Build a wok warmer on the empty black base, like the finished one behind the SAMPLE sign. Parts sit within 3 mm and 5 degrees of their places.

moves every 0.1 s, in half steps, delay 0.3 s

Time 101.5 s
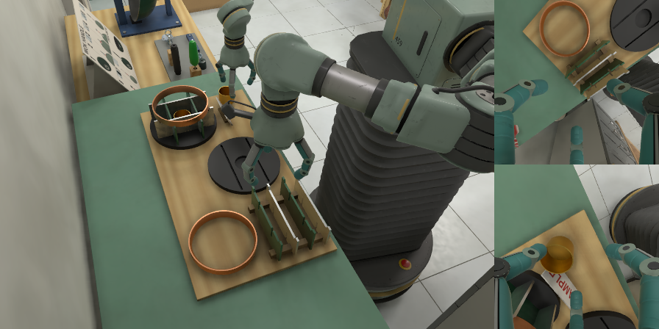C550 R493704508500600500579500439084t500450647i543525647m457524647e530627566 L515647372500600500482500598083t500551647i543476647m457476647e580594343

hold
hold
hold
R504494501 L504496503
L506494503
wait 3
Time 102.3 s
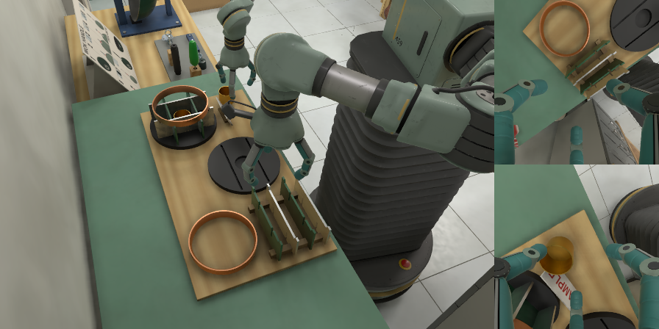C550 R494704508500600500579500439084t500450647i543525647m457525647e530627566 L516647373500600500482500598083t500551647i543475647m457475647e580594343

L502498500
hold
R500498500500496500500
R496498501500488500500
R491496503500476500500
R485496503500466500500
R481496503500458500500
R477496502500452500500
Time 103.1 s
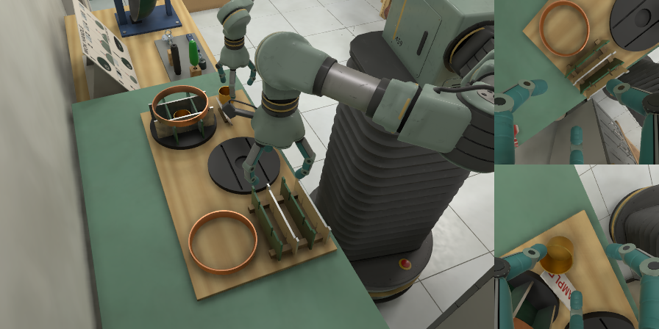C550 R493704508500600500581500442084t500450647i543525647m457525647e529626566 L516647373500600500482500598083t500551647i543475647m457475647e580594343

R479496502498450500500
R481496503498450502500
R483498503500458502500
R485502503500468502500
R489502502500480500500
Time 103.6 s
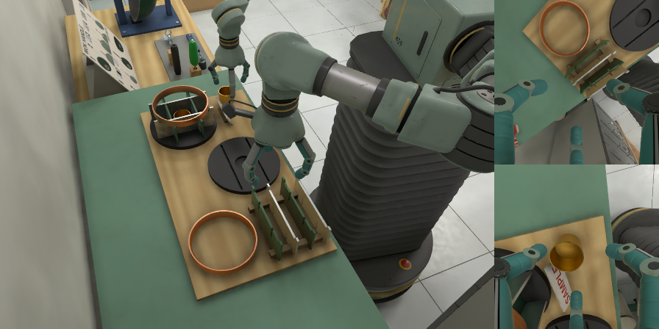C550 R489703508501600500595499469084t500450647i543525647m457525647e528625564 L516647373500600500482500598083t500551647i543475647m457475647e580594343

R494502501
hold
hold
hold
R502514500t500504500i496498500m504498500 L506504503500492500500t500496500i496502500m504502500
